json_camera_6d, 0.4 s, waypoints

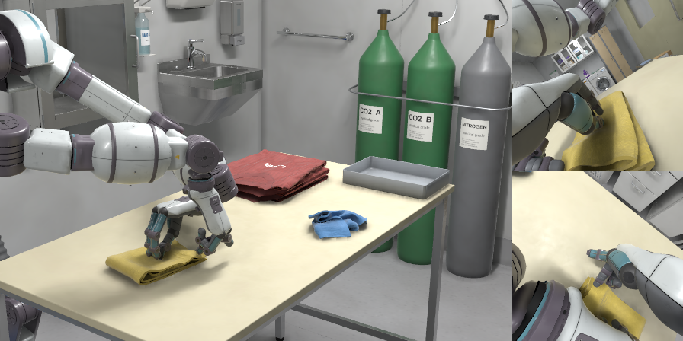R -146 188 1834, -46 69 56, 66 68 -30, 0, tips 75 104 110, 24 70 156, 8 54 93. L -247 201 1823, -33 93 -15, 52 31 79, 4, tips 21 -46 153, 30 -70 154, 6 -71 155. Base. Camera 764, 0 -96 -29
{"right": {"position": [-0.146, 0.188, 1.834], "rotation": [0.591, -0.232, 0.773, 0.664, 0.683, -0.303], "gripper": 0.000, "thumb": [0.075, 0.104, 0.110], "index": [0.024, 0.070, 0.156], "middle": [0.008, 0.054, 0.093]}, "left": {"position": [-0.247, 0.201, 1.823], "rotation": [-0.786, -0.181, 0.591, 0.524, 0.313, 0.792], "gripper": 0.004, "thumb": [0.021, -0.046, 0.153], "index": [0.030, -0.070, 0.154], "middle": [0.006, -0.071, 0.155]}, "base": [0.000, 0.000, 0.000]}

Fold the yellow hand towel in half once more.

{"right": {"position": [-0.145, 0.194, 1.838], "rotation": [0.591, -0.232, 0.773, 0.665, 0.682, -0.304], "gripper": 0.000, "thumb": [0.033, 0.057, 0.102], "index": [0.024, 0.066, 0.155], "middle": [0.008, 0.054, 0.093]}, "left": {"position": [-0.248, 0.202, 1.823], "rotation": [-0.786, -0.181, 0.591, 0.523, 0.313, 0.792], "gripper": 0.006, "thumb": [0.022, -0.045, 0.153], "index": [0.030, -0.070, 0.154], "middle": [0.006, -0.070, 0.155]}, "base": [0.000, 0.000, 0.000]}
